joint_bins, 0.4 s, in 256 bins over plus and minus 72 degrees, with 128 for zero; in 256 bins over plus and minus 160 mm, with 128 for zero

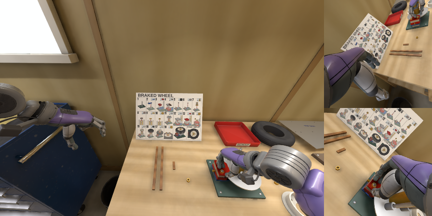R joints 22 58 -10 134 42 -75 32, 397 -247 926, -4 -1 -100, 98 19 -4, 20, tips 15 29 124, 24 64 126, 7 64 125, -10 40 66. L joints 63 81 -32 121 95 -66 -10, 422 270 1067, 0 0 -100, -70 71 0, 75, tips 15 -2 125, 24 -92 126, 7 -92 126, -10 -40 66. Torso joints 466. Base. Head 1 33. Camera 159 2 1374, 84 2 -54, 2 -100 0

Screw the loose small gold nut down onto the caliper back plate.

130 137 127 120 153 144 94 53 128 128 128 128 128 128 128 128 128 128 128 128 128 128 128 128 128 128 128 197 128 128 128 128 128 128 128 128 128 128 128 128 128 128 128 128 128 128
